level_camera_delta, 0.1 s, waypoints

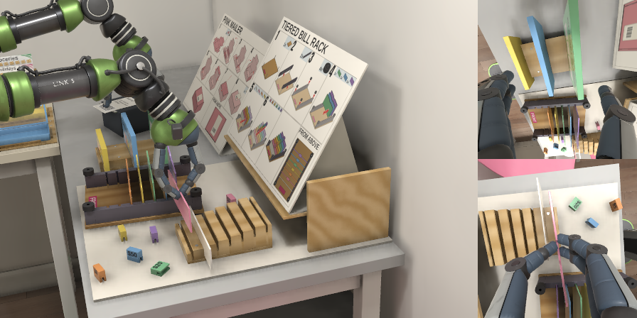R -141 574 1150, 2 94 -34, -97 -7 -24, 0, tips 0 -7 144, 12 7 146, -12 8 146. L -271 526 1559, 0 100 0, 100 0 1, 126, tips 0 75 145, 12 -74 146, -12 -74 147. Base. Camera 691, -2 41 91, 100 5 0

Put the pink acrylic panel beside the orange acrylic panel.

R500468500500500500500t500517490i500484493m500484492 L500499500499501500500t500500500i500500500m500500500 B500500500
